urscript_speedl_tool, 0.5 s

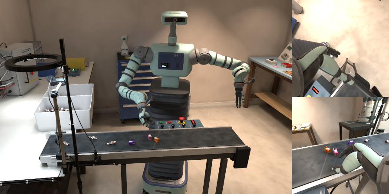R 29 739 1294, 60 69 -40, -55 0 -83, 19, tips 13 17 105, 13 62 106, 5 37 63. L 627 661 1436, 1 73 -69, -8 -68 -73, 81, tips 13 10 103, 18 -89 104, 3 -89 105. Base. Camera 1754, 0 39 92, 100 -1 0

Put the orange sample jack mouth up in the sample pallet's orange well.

speedl(in_tool([0.057, 0.076, 0.037, -0.27, 0.01, 0.24]), a=5) # right
rq_move(195) # right
set_thumb([0.000, 0.000, 0.000]) # right
set_index([0.000, 0.000, 0.000]) # right
set_middle([0.000, 0.000, 0.000]) # right
speedl(in_tool([0.000, 0.000, 0.000, 0.00, 0.00, 0.00]), a=5) # left
rq_move(0) # left
set_thumb([0.000, 0.000, 0.000]) # left
set_index([0.000, 0.000, 0.000]) # left
set_middle([0.000, 0.000, 0.000]) # left
set_base([0.000, 0.000, 0.000])
